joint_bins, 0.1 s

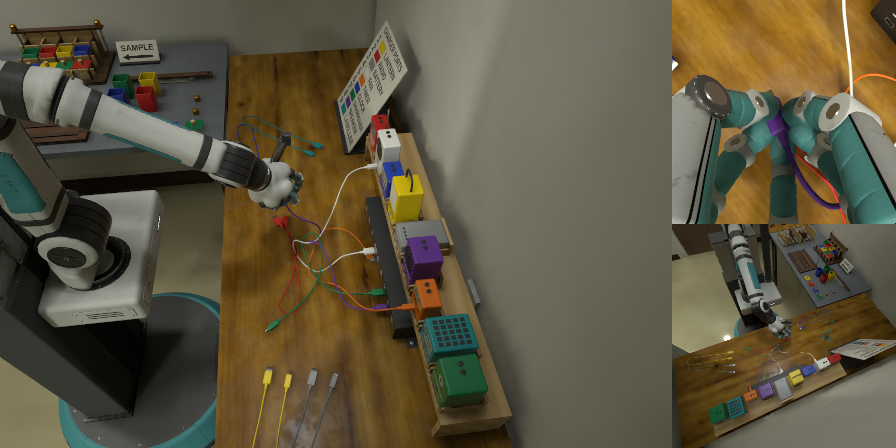R joints 2 -9 133 44 41 61, 495 103 145, 38 44 -81, 4 -89 -46, 10, tips 0 -20 144, 11 -4 146, 6 8 146, -6 8 146, -13 -4 147. Torso joints 470. Base. Camera 507 -609 906, 9 62 -78, 99 -13 1

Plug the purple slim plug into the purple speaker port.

136 125 134 144 123 123 0 128 128 128 127 128 128 128 128 128 128 128 128 128 128 128 128 128 128 128
